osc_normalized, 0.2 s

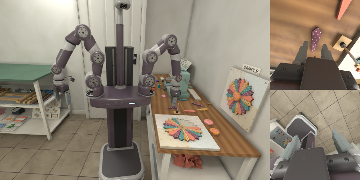R 92 -393 128, 0 0 -100, -56 -83 0, 94. L 45 420 47, 0 0 -100, 99 -13 0, 40. Base. Camera 1006 -48 576, -91 14 -38, 14 99 3

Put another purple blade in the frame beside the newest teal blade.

[0.000, -0.003, -0.001, 0.000, 0.000, 0.000, -1.00, -0.002, 0.001, -0.090, 0.000, 0.000, 0.000, 0.14, 0.000, 0.000, 0.000]
